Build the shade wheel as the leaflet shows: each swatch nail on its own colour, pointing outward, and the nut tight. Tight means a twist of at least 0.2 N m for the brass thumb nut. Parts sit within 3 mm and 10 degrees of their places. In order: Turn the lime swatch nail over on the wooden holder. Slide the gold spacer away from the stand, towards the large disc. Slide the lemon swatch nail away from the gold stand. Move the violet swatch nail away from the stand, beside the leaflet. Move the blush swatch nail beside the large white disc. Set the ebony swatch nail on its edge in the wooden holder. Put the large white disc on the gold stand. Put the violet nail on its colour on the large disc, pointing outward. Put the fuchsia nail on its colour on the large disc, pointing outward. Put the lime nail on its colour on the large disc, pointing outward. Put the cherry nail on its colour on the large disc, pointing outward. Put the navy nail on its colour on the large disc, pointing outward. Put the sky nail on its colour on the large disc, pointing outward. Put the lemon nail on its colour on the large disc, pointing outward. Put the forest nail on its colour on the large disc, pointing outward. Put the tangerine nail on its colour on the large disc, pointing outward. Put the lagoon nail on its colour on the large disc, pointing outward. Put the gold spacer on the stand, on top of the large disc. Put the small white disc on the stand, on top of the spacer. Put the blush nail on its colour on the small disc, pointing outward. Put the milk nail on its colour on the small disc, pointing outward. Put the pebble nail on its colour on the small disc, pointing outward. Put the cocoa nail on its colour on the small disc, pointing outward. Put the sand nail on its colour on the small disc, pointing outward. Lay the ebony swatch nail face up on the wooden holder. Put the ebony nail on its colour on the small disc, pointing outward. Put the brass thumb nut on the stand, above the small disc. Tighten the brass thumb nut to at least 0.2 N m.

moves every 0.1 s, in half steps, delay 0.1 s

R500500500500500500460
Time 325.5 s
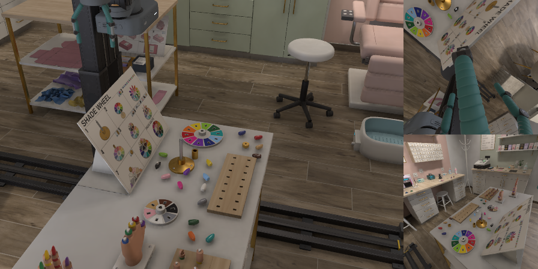C535 R416645604500600500474500403128e418563662

R504500502500498500460
R511500505500494500460
R536500512500480500460
R567500521500464500460
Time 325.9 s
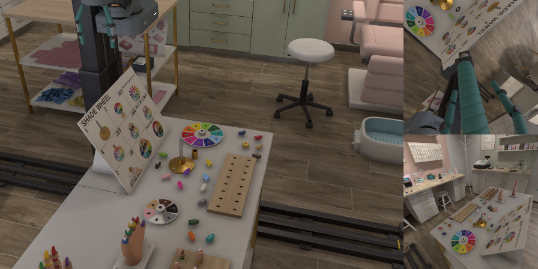C535 R419645605500600500481500402103e419562664

R598500531500448500460
R616500538500436500460
R627500543500428500460
R629500544500428500460
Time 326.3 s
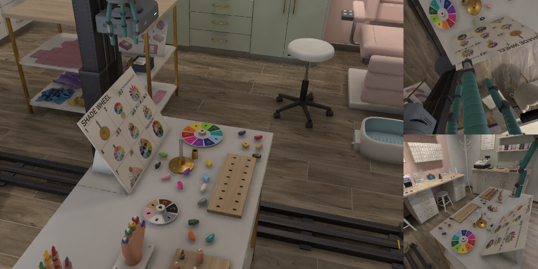C535 R443645612500600499526499403067e428561669

R628500541502428501464
R628500541503428499500
R628500541501428498500
R627500543501428498500
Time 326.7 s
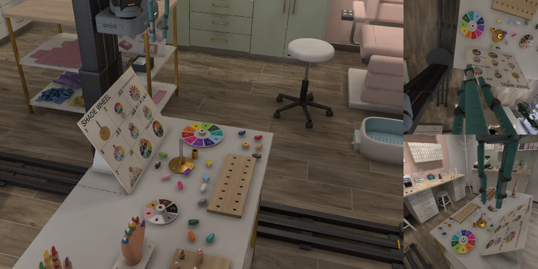C535 R470645621499600500572500431031e440562671

R629504544501428498500
R630510542501428498500
R619524537501436498500
R601540532501444498500
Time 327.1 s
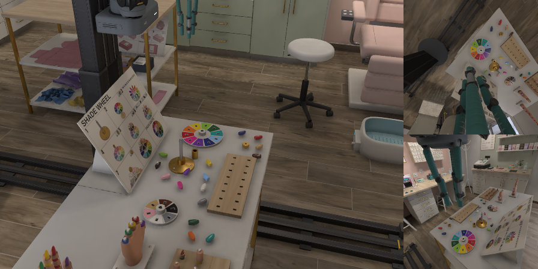C535 R498647631499600500597501477031e455565670

R571544522499460497500
R539538511499478497500
R516524504499492497500
hold
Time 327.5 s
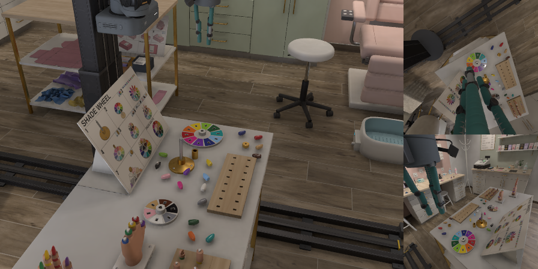C535 R508655634499600500600501497031e463568669

R498500499501500498500
hold
hold
R501500498
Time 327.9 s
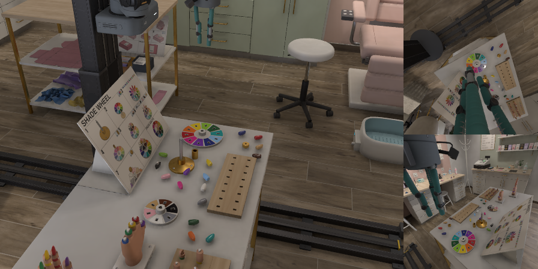C535 R508655634500600500600500497031e463567669

B501500498
B505500492
B510500484
B515500476
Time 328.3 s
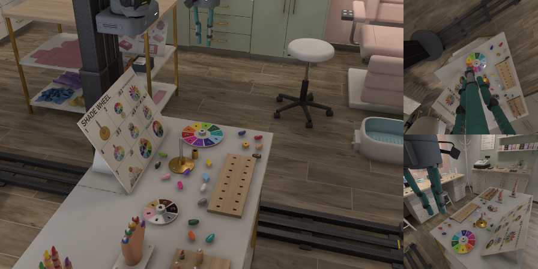C535 R507655631500600500600500495031e464567667

B520500468
B526501461
B531502454
B536504447
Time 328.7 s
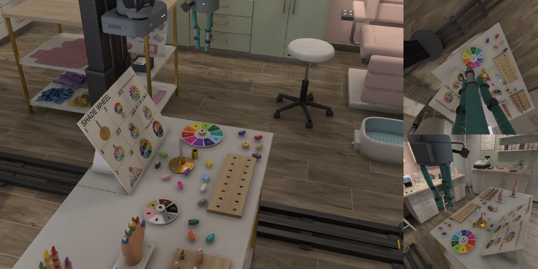C535 R506655618500600500599500484031e466567658

B540506441
B545507436
B549510431
B552515426
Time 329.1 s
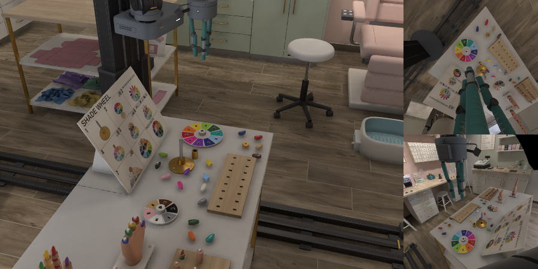C535 R503655597500600500594500465031e472567645

B555519423
B557523420
B557526418
B556530416
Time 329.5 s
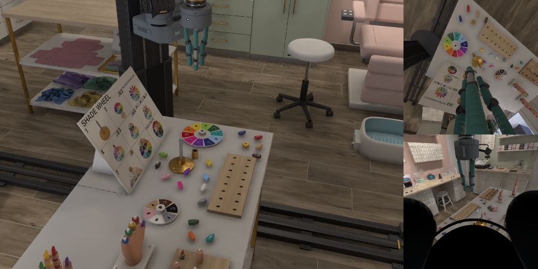C535 R497655579500600500583500444031e478567632

B554535416
B552538417
B549540418
B545542419
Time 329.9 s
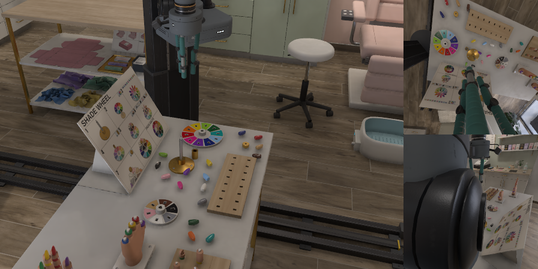C535 R489655567500600500566500425031e484567623

B540543422
B535542426
B530541430
B526539434
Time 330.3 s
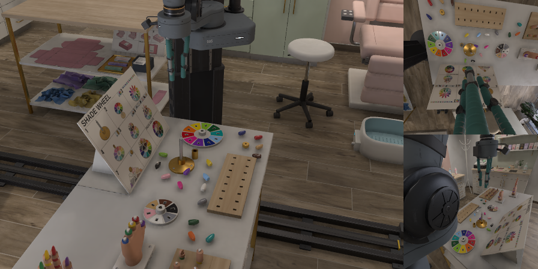C535 R481655564500600500548500412031e489567620

B522536439
B517533445
B513529452
B510525459
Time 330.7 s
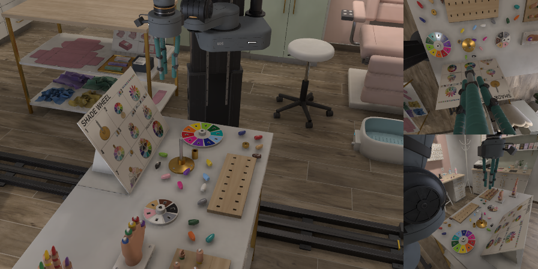C535 R475655566500600500532500405031e491567621

B508521466
B506516473
B503511481
B501506489
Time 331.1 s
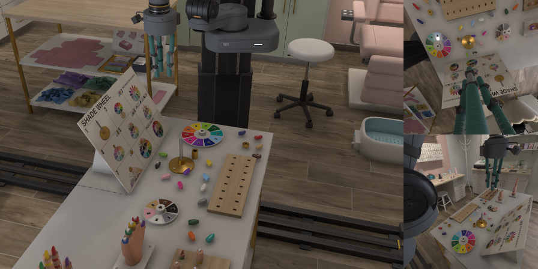C535 R471655569500600500524500403031e493567622

hold
hold
hold
hold
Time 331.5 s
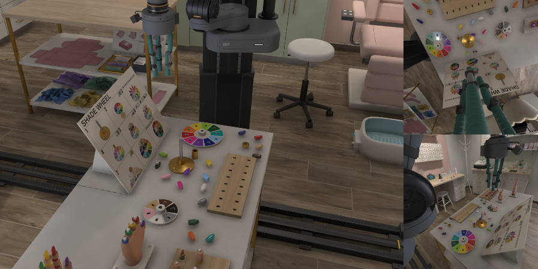C535 R471655570500600500523500403031e493567623

hold
R500502500
R500510500e500510500
R500522500e500522500
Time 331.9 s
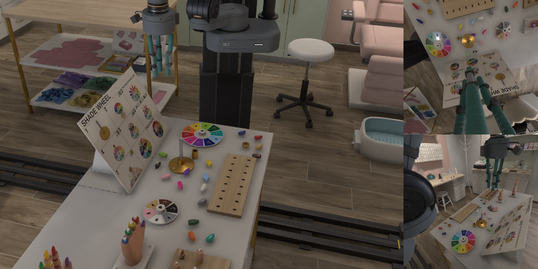C535 R471656570500600500523500403031e493568622

R500534500e500534500
R500544500e500540500
R500552500e498544499
R500548500e498544499
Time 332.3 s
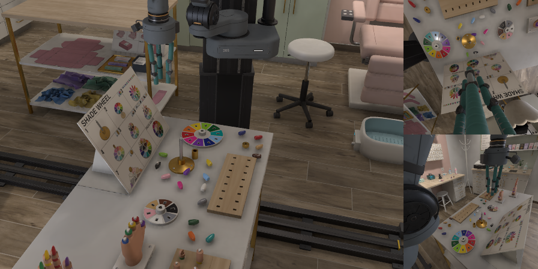C535 R471665570500600500523500403031e493576622

R500546500e500542500
R500540500e502540501
R500540500e500540500
R500540500e500540500
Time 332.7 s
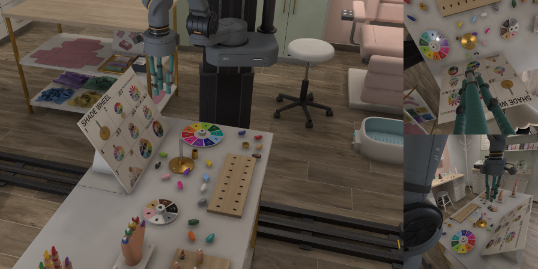C535 R471675570500600500523500403031e493585622

R500540500e500540500
R500538500e500540500
R500536500e500540500
R500540500e500540500
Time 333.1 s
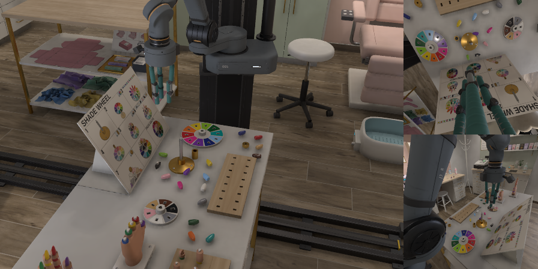C535 R471683570500600500523500403031e493594622

R500540500e500540500
R500540500e500540500
R500538500e500540500
R500534500e501540503
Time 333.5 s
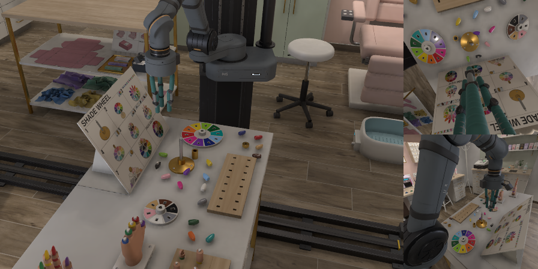C535 R471692570500600500523500403031e493603622

R500526500e501536503
Re501520503
hold
hold
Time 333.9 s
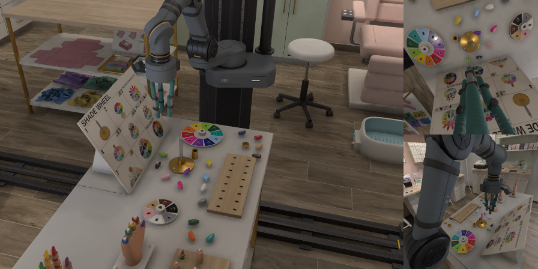C535 R471695570500600500523500403031e493607623

hold
hold
R499516502
R498534504
R498562504
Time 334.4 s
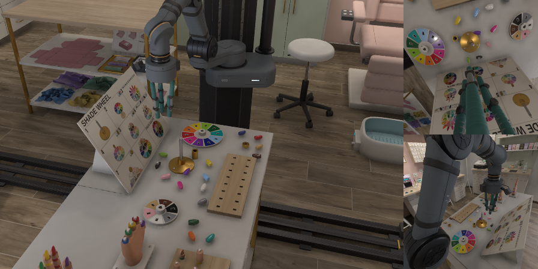C535 R471697570500600500523500403031e492608622

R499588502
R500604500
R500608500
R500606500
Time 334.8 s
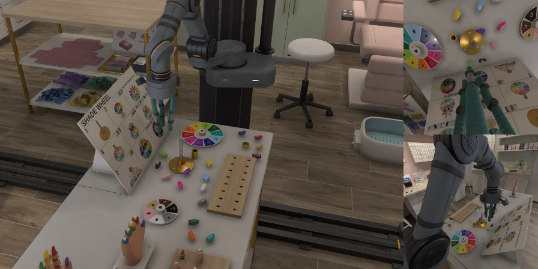C535 R471716570500600501523501403031e489613615

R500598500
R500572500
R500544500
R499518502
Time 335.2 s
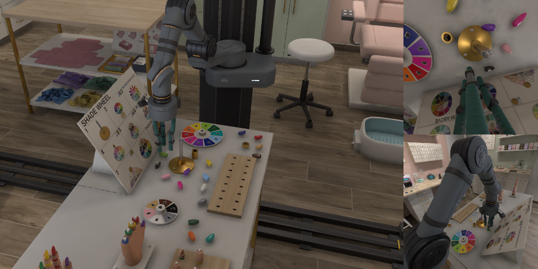C535 R471735570500600501523501403031e486620608

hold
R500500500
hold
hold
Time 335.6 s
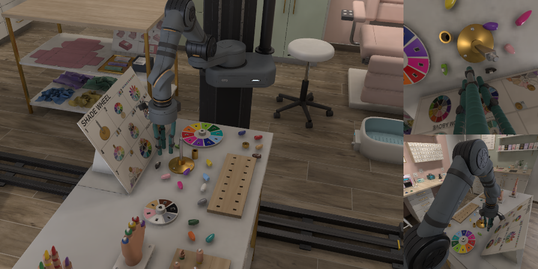C535 R471736571500600500523500403031e486620608

hold
R506498507503494497500
R516496515509486495493
R527496528516476492500
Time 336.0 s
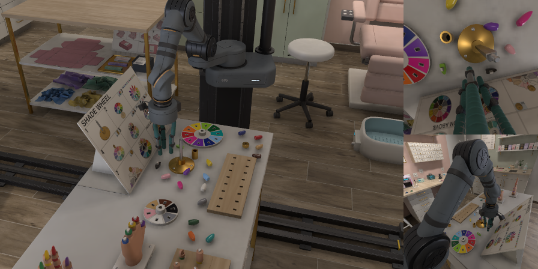C535 R471736572501600502526502404031e486620608

R538498539522468487500
R543500543525464482500
R542500541525466482500
R532500532519474486500
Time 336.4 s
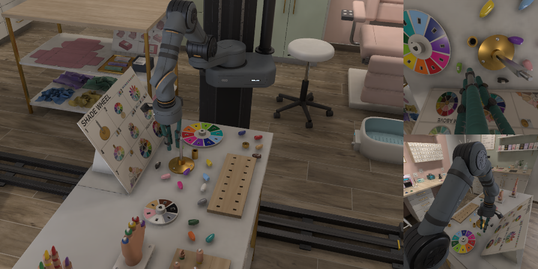C535 R480735580509598519549512414024e488622604

R521500522513484490500
R510500513507492494500
hold
hold
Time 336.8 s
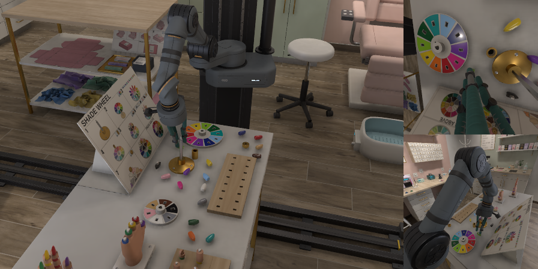C535 R484735584513595528559515421024e488623602

hold
hold
R501510498500504500500
R501518498500506500500
R501522498
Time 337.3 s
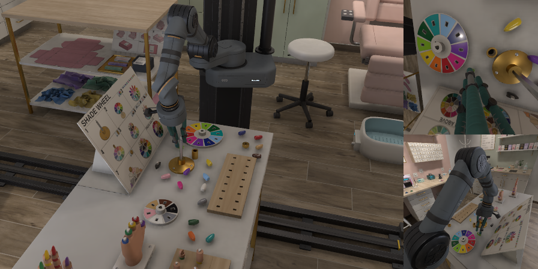C535 R484737584513595528557515420024e488625602

R500520500500502500476
R500514500
hold
R498502499
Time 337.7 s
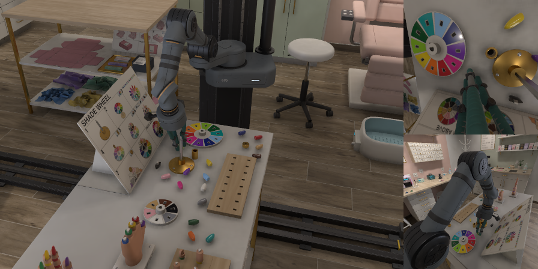C535 R484740584514595528556516419014e487626600

hold
hold
R503488497501502503500
R508472490501508509500
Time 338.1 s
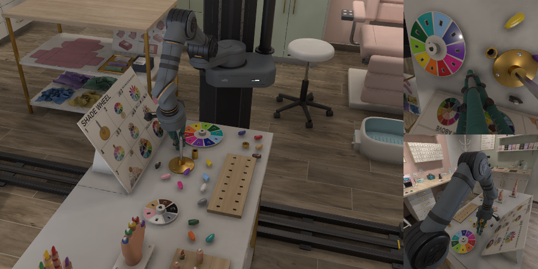C535 R483740583514595528556516419012e488626600

R523456479501518520500
R540450466502528533500
R553458455501536546500
R560474447498544553500
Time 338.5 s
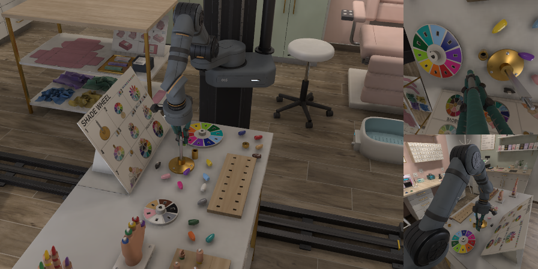C535 R489731578501596526538524411012e501620600

R562488443493546555500
R563496441488546556500
R563498441483546553500
R563498441478544554500
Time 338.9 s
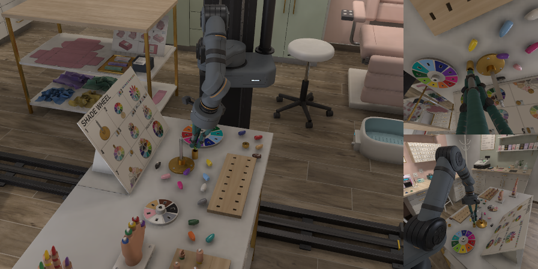C535 R503728566471592526495526403012e524623591

R563498441476544555500
R563498441471542555500
R563502441467538554500
R561508445466536553500
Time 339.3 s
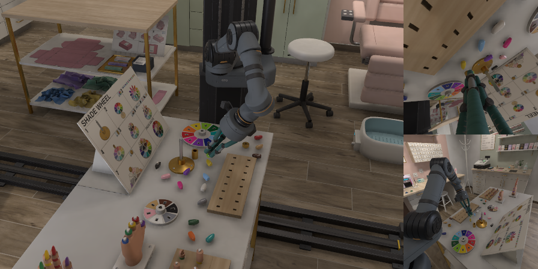C535 R516728553444580523459498409012e547637581

R554522451468530547500
R545536458472522538500
R528538473481512525500
R512532487490506513500
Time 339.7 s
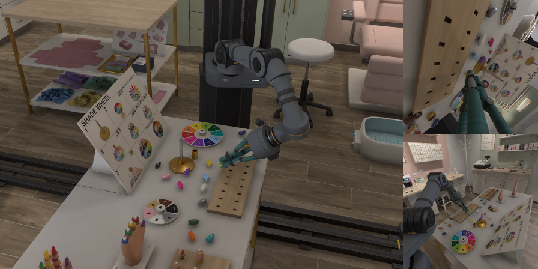C535 R528733544426564521447465423012e565658575

R502518496496502505500
hold
hold
hold
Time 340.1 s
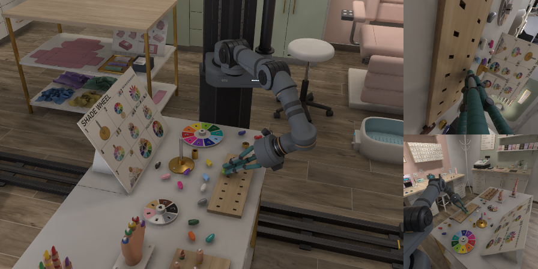C535 R528736542424561521448460424012e566661575

hold
R500504500
R500506500
R500506500
